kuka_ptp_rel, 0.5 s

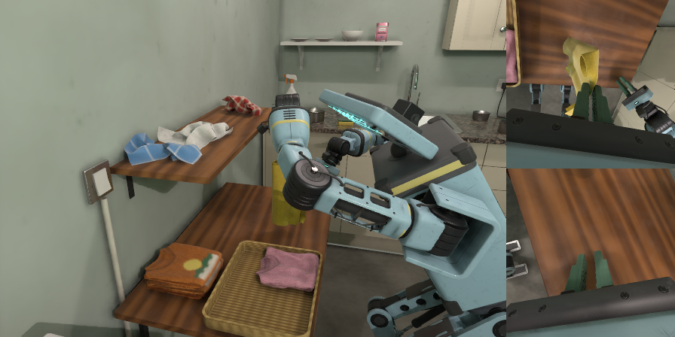R joints 89 88 -56 140 88 -51 -35, 420 -262 878, 42 48 -77, 91 -17 38, 14. L joints 140 12 -70 83 109 -96 77, 488 -33 1083, 0 -32 -95, 0 -95 32, 7. Torso joints 308. Base. Camera 321 1062 1491, 24 -90 -37, -97 -26 -1

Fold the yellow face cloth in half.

R: PTP_REL {A1 -0.03, A2 0.04, A3 -0.04, A4 -0.06, A5 0.06, A6 0.07, A7 -0.12}
L: PTP_REL {A1 -0.54, A2 4.07, A3 -0.79, A4 3.73, A5 -0.28, A6 -4.06, A7 -0.74}
L: GRIP(7.8)
